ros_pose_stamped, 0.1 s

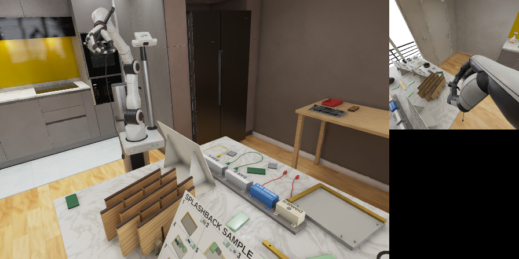R 429 -126 681, 53 35 -77, 55 -83 0, 0, tips 25 50 154, 26 80 156, 9 64 89, -14 61 79, -31 59 72. Base. Camera 1789 -249 795, -84 36 -40, 41 91 -4
pose: {position: {x: 0.4290, y: -0.1262, z: 0.6810}, orientation: {x: -0.901, y: -0.273, z: -0.324, w: 0.097}}
gripper: {position: 0.0003}
thumb: {thumb_x: 0.0252, thumb_y: 0.0504, thumb_z: 0.1541}
index: {index_x: 0.0258, index_y: 0.0800, index_z: 0.1564}
middle: {middle_x: 0.0093, middle_y: 0.0640, middle_z: 0.0893}
ring: {ring_x: -0.0144, ring_y: 0.0612, ring_z: 0.0792}
little: {little_x: -0.0315, little_y: 0.0592, little_z: 0.0721}
base: {forward: 0.0000, left: 0.0000, turn_left: 0.000}

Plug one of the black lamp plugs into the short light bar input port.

pose: {position: {x: 0.4290, y: -0.1262, z: 0.6810}, orientation: {x: -0.901, y: -0.273, z: -0.324, w: 0.096}}
gripper: {position: 0.0000}
thumb: {thumb_x: 0.0282, thumb_y: 0.0719, thumb_z: 0.1427}
index: {index_x: 0.0303, index_y: 0.0600, index_z: 0.1440}
middle: {middle_x: 0.0093, middle_y: 0.0641, middle_z: 0.0894}
ring: {ring_x: -0.0149, ring_y: 0.0610, ring_z: 0.0796}
little: {little_x: -0.0305, little_y: 0.0593, little_z: 0.0727}
base: {forward: -0.0002, left: 0.0000, turn_left: 0.000}
